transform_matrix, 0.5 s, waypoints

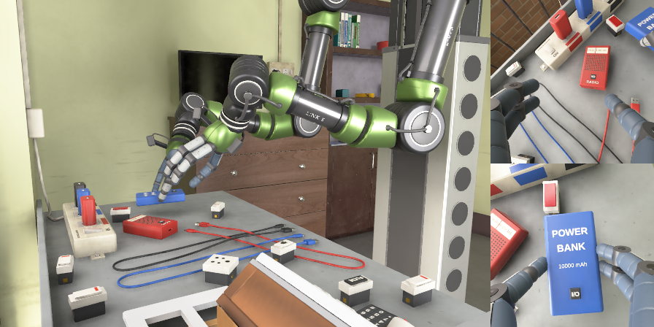R 593 -180 779, 40 -5 -91, -15 -99 -1, 56, tips 0 -36 145, 12 37 146, -12 37 146. L 587 26 853, 63 -25 -74, -65 -68 -33, 79, tips 0 49 146, 12 -48 147, -12 -47 147. Base. Camera 796 774 1003, -41 -90 -16, -91 42 0
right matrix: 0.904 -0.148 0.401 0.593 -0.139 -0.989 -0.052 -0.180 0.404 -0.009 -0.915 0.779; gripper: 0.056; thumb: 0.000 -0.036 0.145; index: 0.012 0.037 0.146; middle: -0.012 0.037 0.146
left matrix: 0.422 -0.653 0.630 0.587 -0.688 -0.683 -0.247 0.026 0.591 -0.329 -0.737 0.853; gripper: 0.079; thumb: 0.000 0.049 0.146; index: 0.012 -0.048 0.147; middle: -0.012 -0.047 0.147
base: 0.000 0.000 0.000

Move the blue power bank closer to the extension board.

right matrix: 0.587 -0.766 0.261 0.619 -0.696 -0.643 -0.319 -0.214 0.412 0.006 -0.911 0.769; gripper: 0.041; thumb: 0.000 -0.012 0.139; index: 0.012 0.016 0.142; middle: -0.012 0.016 0.142
left matrix: 0.421 -0.652 0.630 0.587 -0.687 -0.683 -0.248 0.026 0.592 -0.329 -0.736 0.853; middle: -0.012 -0.048 0.147
